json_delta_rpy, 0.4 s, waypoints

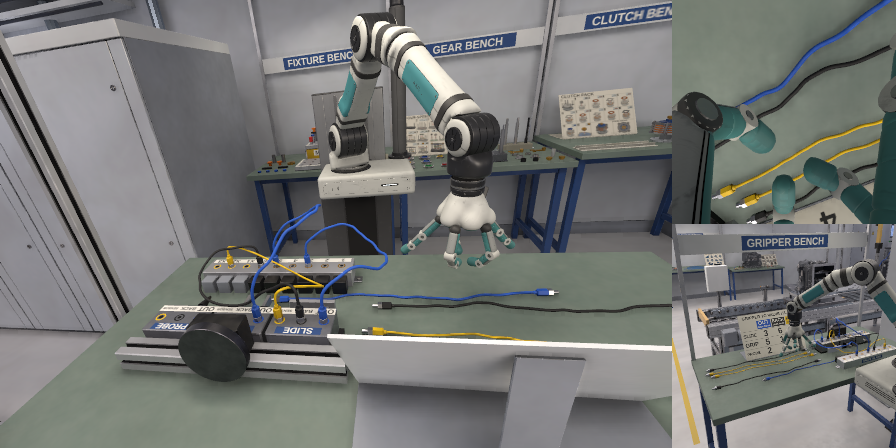R 587 254 120, 0 -1 -100, 100 2 0, 31, tips 0 -24 132, 110 -36 132, 14 18 132, -14 19 132, -110 -36 132. Base. Camera 1152 87 473, -90 -14 -41, -10 99 -11

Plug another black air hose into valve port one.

{"arm": {"position": {"x": -0.1, "y": -39.9, "z": -80.9}, "rotation": {"roll": 0.6, "pitch": 0.0, "yaw": 0.4}, "grip": 0.21, "thumb": {"thumb_x": 0.0, "thumb_y": -0.2, "thumb_z": 1.0}, "index": {"index_x": 3.6, "index_y": -0.7, "index_z": -3.6}, "middle": {"middle_x": 1.0, "middle_y": 1.1, "middle_z": 1.0}, "ring": {"ring_x": -1.0, "ring_y": 1.2, "ring_z": 0.9}, "little": {"little_x": -3.1, "little_y": -0.9, "little_z": -3.5}}}
